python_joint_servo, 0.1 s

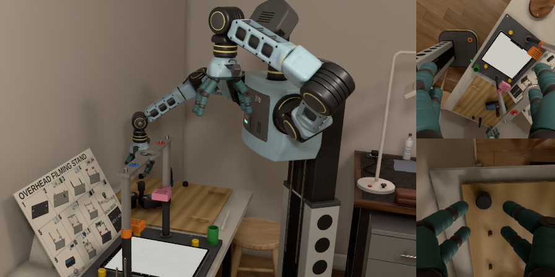R joints 69 81 -104 74 -83 56 25, 378 -569 47, 0 0 -100, -83 56 0, 40, tips 19 -28 131, 19 28 131, -19 28 131, -19 -28 131. L joints 153 60 -107 115 -45 111 59, 311 234 513, 0 0 -100, 100 0 0, 112, tips 19 66 131, 19 -66 131, -19 -66 131, -19 66 131. Torso joints 739. Base. Camera 744 1425 820, -30 -91 -29, -95 30 4
right.servo_j([1.201, 1.421, -1.811, 1.299, -1.446, 0.972, 0.443])
right.gripper.move(0.040)
right.move_thumb(0.019, -0.028, 0.131)
right.move_index(0.019, 0.028, 0.131)
right.move_middle(-0.019, 0.028, 0.131)
right.move_ring(-0.019, -0.028, 0.131)
left.servo_j([2.672, 1.056, -1.871, 2.012, -0.788, 1.939, 1.026])
left.gripper.move(0.112)
left.move_thumb(0.019, 0.066, 0.131)
left.move_index(0.019, -0.066, 0.131)
left.move_middle(-0.019, -0.066, 0.131)
left.move_ring(-0.019, 0.066, 0.131)
torso.move(0.739)
base.move(0.000, 0.000, 0.000)

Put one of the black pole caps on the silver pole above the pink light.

right.servo_j([1.171, 1.382, -1.821, 1.256, -1.435, 0.934, 0.439])
right.move_ring(-0.019, -0.029, 0.131)
